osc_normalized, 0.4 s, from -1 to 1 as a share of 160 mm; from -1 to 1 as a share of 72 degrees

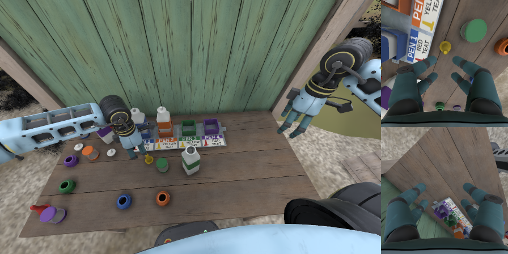R 344 -410 240, 0 1 -100, -73 68 0, 67, tips 19 -42 131, 19 42 131, -19 42 131, -19 -42 131. L 445 115 109, 1 0 -100, -98 -20 -1, 28, tips 19 22 131, 19 -22 131, -19 -22 131, -19 22 131. Base. Camera 126 -19 614, 60 -15 -79, -24 -97 0

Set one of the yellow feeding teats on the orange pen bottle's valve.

[0.000, 0.000, 0.000, 0.000, 0.000, 0.000, -0.22, 0.000, 0.000, 0.000, 0.000, 0.000, 0.000, 0.000, 0.000, 0.000, 0.000, 0.000, 0.000, -0.002, -0.001, -0.027, 0.000, 0.000, 0.000, 0.50, 0.000, 0.000, 0.000, 0.000, 0.000, 0.000, 0.000, 0.000, 0.000, 0.000, 0.000, 0.000, 0.000, 0.000, 0.000]
